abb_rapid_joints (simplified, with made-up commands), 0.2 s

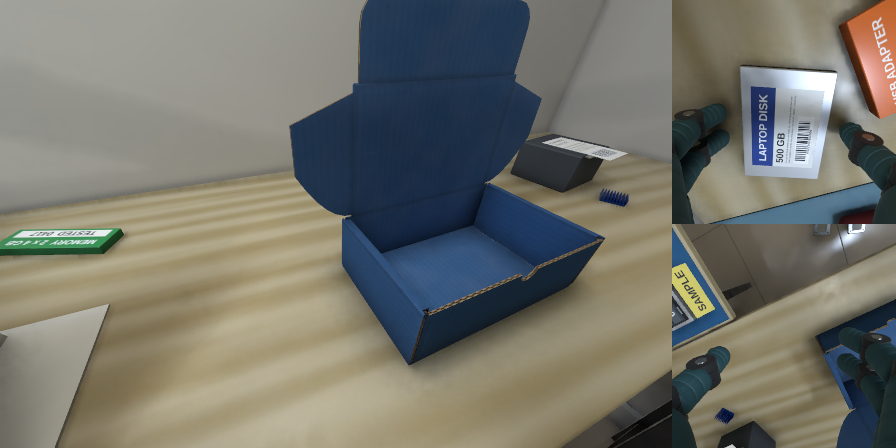R joints 83 100 -69 126 103 -82 -44, 349 -348 999, 0 1 -100, 1 100 1, 88, tips 0 -53 146, 12 52 147, -12 52 147. L joints 75 86 -104 60 123 -57 -22, 413 641 817, 1 0 -100, -100 3 -1, 90, tips 0 54 145, 12 -53 147, -12 -53 146. Torso joints 475. Base. Head 0 34. Camera 196 0 1045, 82 0 -57, 0 -100 0
T_ROB_R: MoveAbsJ [82.7,100.1,-68.8,125.9,102.7,-82.0,-44.4], v10, fine, tool0;
T_ROB_R: g_MoveTo 87.6;
T_ROB_R: Set_thumb [0.0,-53.0,145.5];
T_ROB_R: Set_index [11.5,51.5,147.0];
T_ROB_R: Set_middle [-11.5,51.8,146.9];
T_ROB_L: MoveAbsJ [74.7,85.7,-104.3,59.7,122.8,-57.1,-22.2], v10, fine, tool0;
T_ROB_L: g_MoveTo 90.3;
T_ROB_L: Set_thumb [0.0,54.4,145.3];
T_ROB_L: Set_index [11.5,-53.1,146.6];
T_ROB_L: Set_middle [-11.5,-53.0,146.5];
Set_torso [475.0];
Set_base [0.0,0.0,0.0];
Set_head [0.1,34.5];

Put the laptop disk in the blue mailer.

T_ROB_R: MoveAbsJ [82.6,99.8,-69.0,125.7,102.6,-82.0,-44.3], v10, fine, tool0;
T_ROB_R: g_MoveTo 87.8;
T_ROB_R: Set_thumb [0.0,-53.1,145.4];
T_ROB_R: Set_index [11.5,51.9,146.9];
T_ROB_R: Set_middle [-11.5,51.8,146.8];
T_ROB_L: MoveAbsJ [74.5,85.0,-105.1,59.2,123.6,-56.4,-22.4], v20, fine, tool0;
T_ROB_L: g_MoveTo 90.9;
T_ROB_L: Set_thumb [0.0,54.3,144.9];
T_ROB_L: Set_index [11.5,-53.5,146.6];
T_ROB_L: Set_middle [-11.5,-53.3,146.4];
Set_base [0.0,-0.2,0.0];
Set_head [0.2,34.4];
